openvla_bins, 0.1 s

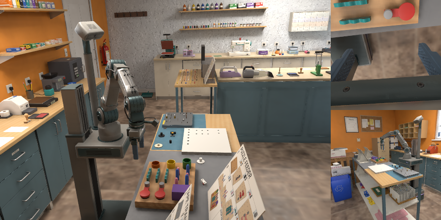R -121 186 1200, 3 94 34, -14 34 -93, 100. Base. Camera 814, -4 -94 -34

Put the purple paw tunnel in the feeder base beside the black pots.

done
